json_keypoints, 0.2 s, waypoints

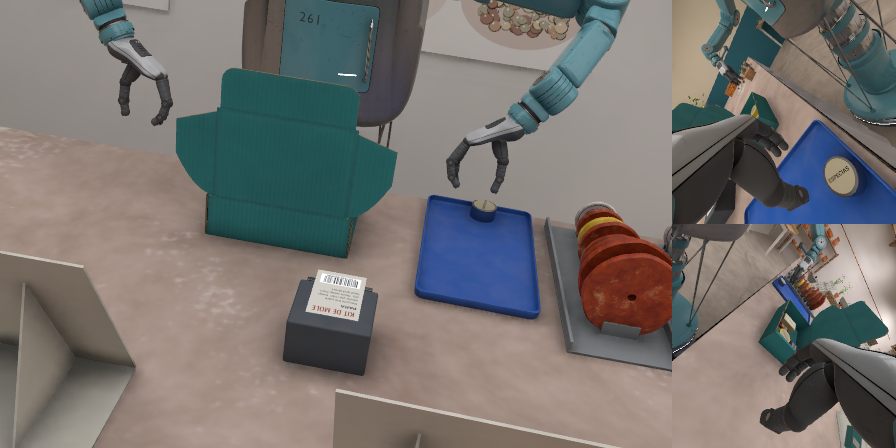R 427 -302 142, 20 -4 -98, 21 98 0, 54, tips 15 12 124, 21 81 125, 4 81 125. L 376 342 89, 27 0 -96, 0 100 0, 59, tips 15 -10 125, 21 -84 126, 4 -84 125. Base. Camera 1772 187 747, -87 -6 -50, -14 98 12
{"right": {"points": [402.8, -296.9, 259.1, 419.0, -338.6, 141.7, 434.5, -265.9, 141.6], "thumb": [15.1, 12.0, 124.2], "index": [20.9, 81.3, 125.5], "middle": [4.4, 81.3, 125.3]}, "left": {"points": [342.5, 342.6, 204.4, 375.6, 381.7, 88.9, 375.4, 302.7, 89.2], "thumb": [15.3, -9.9, 124.6], "index": [20.8, -84.0, 125.6], "middle": [4.0, -83.9, 125.3]}, "base": [0.0, 0.0, 0.000]}

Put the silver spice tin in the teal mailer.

{"right": {"points": [403.2, -296.8, 258.9, 419.3, -338.5, 141.5, 434.8, -265.9, 141.3], "thumb": [15.3, 12.1, 124.1], "index": [20.9, 81.5, 125.5], "middle": [4.4, 81.5, 125.3]}, "left": {"points": [340.1, 362.9, 185.5, 373.1, 402.5, 70.2, 372.8, 323.5, 70.0], "thumb": [15.2, -10.7, 124.9], "index": [20.8, -84.4, 125.6], "middle": [4.0, -84.1, 125.4]}, "base": [-0.2, -0.2, 0.000]}
